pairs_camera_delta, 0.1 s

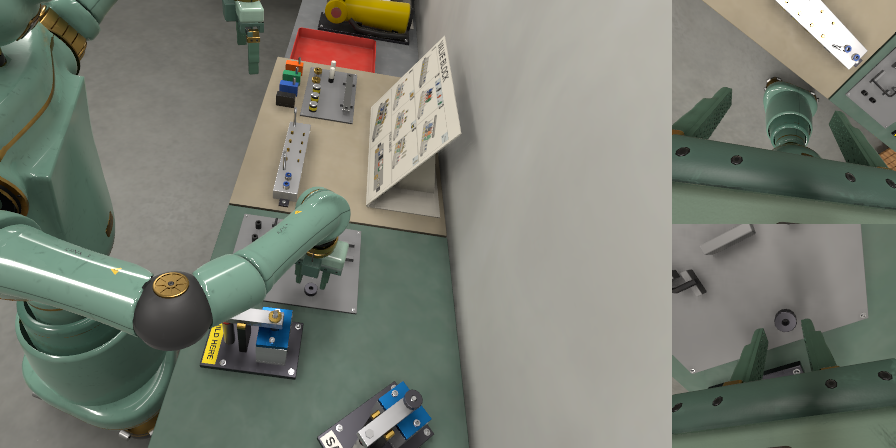R -49 112 870, -13 63 77, 97 25 -4, 39. L -193 -372 936, -13 63 76, 33 75 -57, 110. Base. Camera 1653, 13 -63 -76

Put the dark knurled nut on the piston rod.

R: position x=+0 y=+10 z=+11 rotation rx=-0.4 ry=+0.7 rz=+0.0 | L: position x=+0 y=+0 z=+0 | base forward=+0 left=+0 turn_left=+0.0
